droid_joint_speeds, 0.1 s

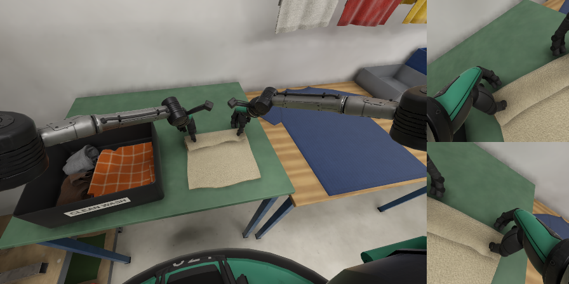R joints 77 49 -101 83 65 -39 52, 564 -216 891, -12 18 -98, 99 -1 -12, 39, tips 15 20 124, 24 74 126, 6 74 125, -10 40 66, -22 39 59. L joints 79 14 -104 70 55 -49 77, 566 -31 891, -12 -18 -98, -99 0 12, 40, tips 15 -19 124, 23 -74 126, 6 -74 125, -10 -40 66, -21 -39 59. Torso joints 358. Base. Head -11 49. Camera 90 -16 1411, 63 -13 -77, -20 -98 1

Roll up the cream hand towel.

[-0.04, -0.02, 0.00, -0.05, -0.01, 0.04, -0.01, 0.59, 0.000, 0.000, 0.000, 0.000, 0.000, 0.000, 0.000, 0.000, 0.000, 0.000, 0.000, 0.000, 0.000, 0.000, 0.000, -0.03, -0.01, -0.01, -0.02, -0.03, 0.02, 0.01, 0.59, 0.000, 0.000, 0.000, 0.000, 0.000, 0.000, 0.000, 0.000, 0.000, 0.000, 0.000, 0.000, 0.000, 0.000, 0.000, 0.000, 0.000, 0.000, 0.00, 0.00, 0.00]
